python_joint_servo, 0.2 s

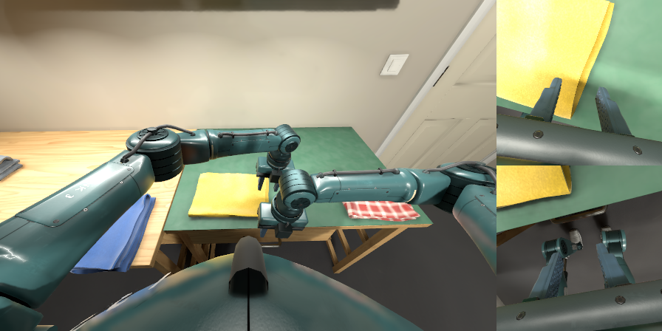R joints 70 36 -92 126 68 -81 91, 311 -68 846, 1 12 -99, 0 -99 -12, 46. L joints 80 -7 -97 61 81 -87 -110, 474 -69 846, 0 14 -99, 1 -99 -14, 46. Torso joints 386. Base. Head 0 45. Camera 111 0 1317, 71 0 -71, 0 -100 0
right.servo_j([1.216, 0.623, -1.614, 2.202, 1.180, -1.417, 1.593])
right.gripper.move(0.046)
left.servo_j([1.397, -0.120, -1.697, 1.071, 1.415, -1.524, -1.919])
left.gripper.move(0.046)
torso.move(0.386)
base.move(0.000, 0.000, 0.000)
head.move(0.001, 0.787)

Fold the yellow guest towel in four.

right.servo_j([1.217, 0.622, -1.614, 2.196, 1.183, -1.416, 1.588])
left.servo_j([1.395, -0.122, -1.697, 1.063, 1.416, -1.523, -1.925])
base.move(0.003, 0.001, 0.000)
head.move(0.002, 0.786)
